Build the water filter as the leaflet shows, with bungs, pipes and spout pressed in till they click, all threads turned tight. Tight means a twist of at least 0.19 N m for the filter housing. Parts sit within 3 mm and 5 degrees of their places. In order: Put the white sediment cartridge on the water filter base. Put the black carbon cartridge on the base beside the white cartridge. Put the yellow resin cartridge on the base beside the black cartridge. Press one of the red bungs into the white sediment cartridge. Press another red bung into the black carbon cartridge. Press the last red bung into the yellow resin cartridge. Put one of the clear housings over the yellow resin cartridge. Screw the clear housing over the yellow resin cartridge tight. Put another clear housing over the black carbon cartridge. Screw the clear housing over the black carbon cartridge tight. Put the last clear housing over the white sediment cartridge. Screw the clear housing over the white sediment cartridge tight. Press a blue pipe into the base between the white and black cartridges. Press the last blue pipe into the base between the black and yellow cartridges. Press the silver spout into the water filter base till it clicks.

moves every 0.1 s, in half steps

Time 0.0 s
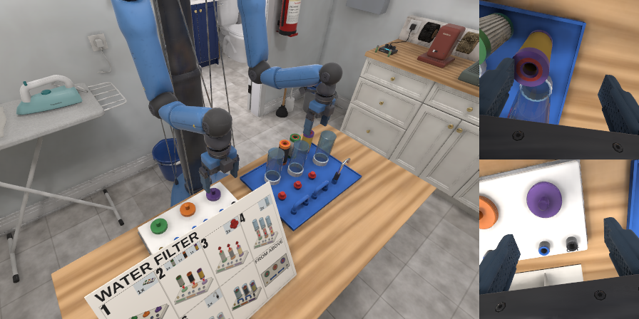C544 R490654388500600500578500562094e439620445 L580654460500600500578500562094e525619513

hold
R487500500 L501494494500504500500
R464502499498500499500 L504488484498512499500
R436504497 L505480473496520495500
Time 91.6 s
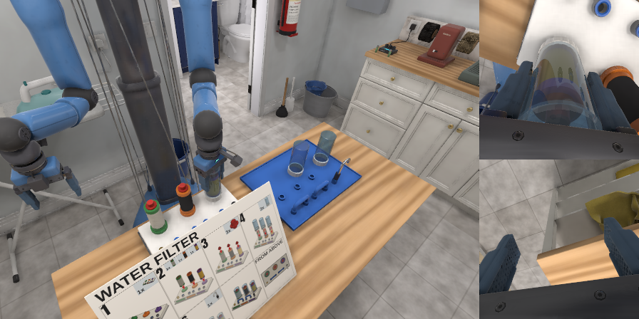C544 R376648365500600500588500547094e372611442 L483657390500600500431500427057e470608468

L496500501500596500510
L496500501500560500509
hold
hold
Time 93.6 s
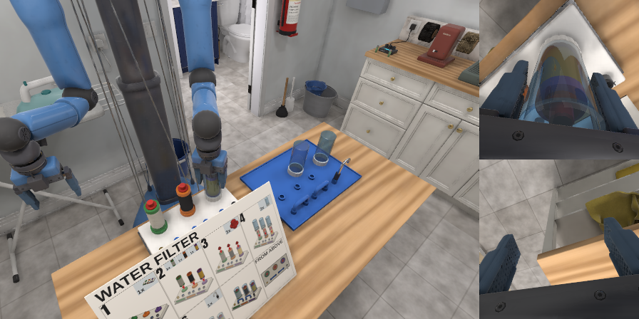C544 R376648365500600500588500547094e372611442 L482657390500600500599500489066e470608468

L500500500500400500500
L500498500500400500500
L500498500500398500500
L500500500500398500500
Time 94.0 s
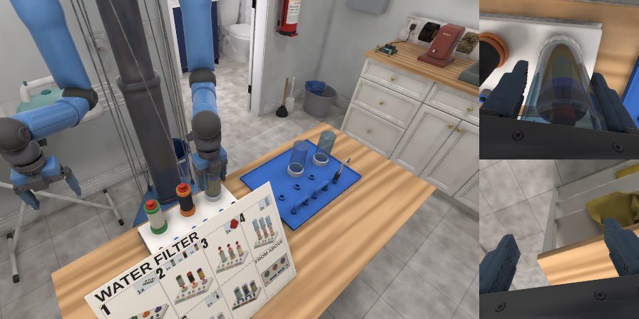C544 R376648365500600500588500547094e372611442 L482657390500600500578500562066e470608468

L499500502500400500500
L499500502498398499500
L500500500498398499500
L500498500500400500500
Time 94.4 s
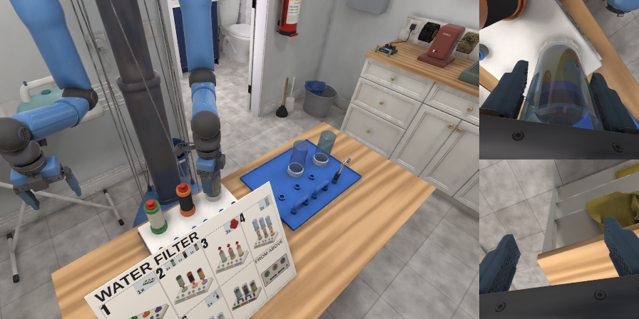C544 R376648365500600500588500547094e372611442 L482657390501600500512500599066e470608469

L500498500500398500500
L500500500500398500500
L502500501500400500500
L502500501500400500500
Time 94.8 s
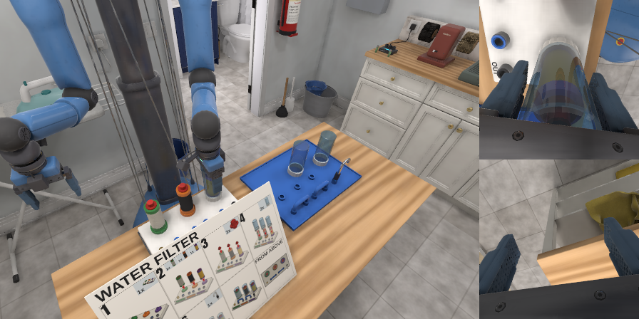C544 R376648365500600500588500547094e372611442 L482657390501600500439500579066e470608468

L499500502500398500500
L499500502498398499500
L500500500498406499500
L500498500500442500500
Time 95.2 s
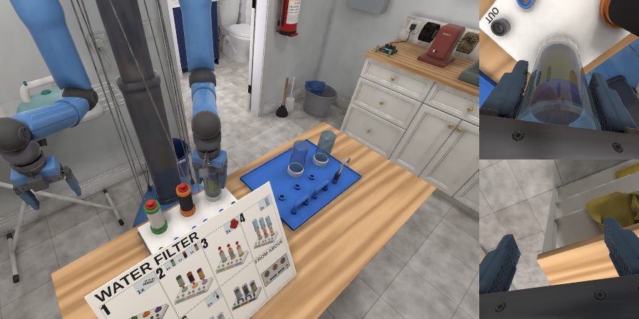C544 R376648365500600500588500547094e372611442 L482657390501600500401501515066e470608468

hold
L500500500500498500500
L500500500500500500486
hold
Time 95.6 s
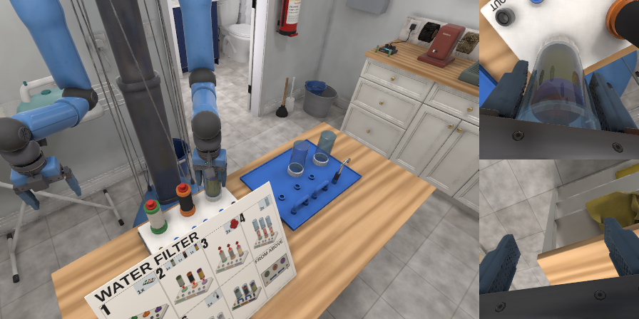C544 R376648365500600500588500547094e372611442 L482657390500600501400500506066e470608468

hold
hold
hold
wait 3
L498500499500544500500
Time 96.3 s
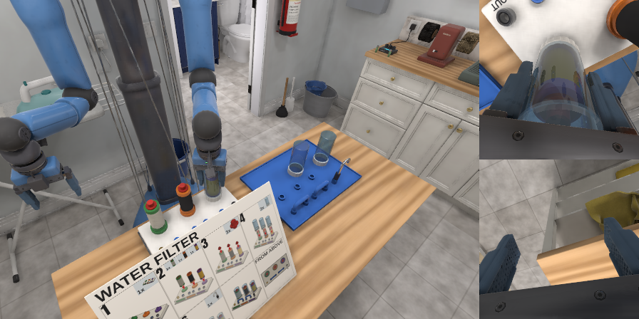C544 R376648365500600500588500547094e372611442 L483657390500600501400500506057e470608468

L498500499500586500500
L498500499500600500500
L498500499500602500500
L498500499500602500500
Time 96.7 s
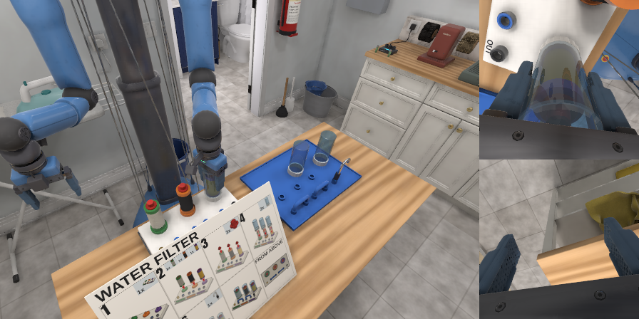C544 R376648365500600500588500547094e372611442 L483657390501600500428500570057e470608468

L498500499500602500500
L498500499500602500500
L498500499500602500500
L498500499500602500500
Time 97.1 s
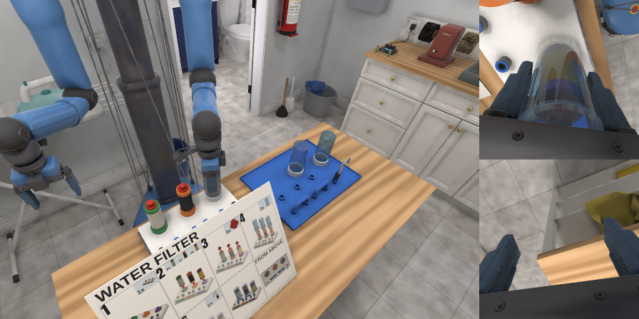C544 R376648365500600500588500547094e372611442 L482657390501600500498500600057e470608469

L498500499500600500500
L498500499500600500500
L498500499500602500500
L498500499500602500500
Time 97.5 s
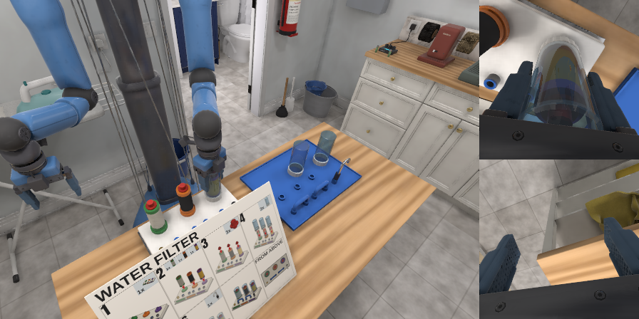C544 R376648365500600500588500547094e372611442 L482658390500600499569500573057e470608469

L499500497500602500500
L499500497500602500500
L499500497500602500500
L499500497500602500500
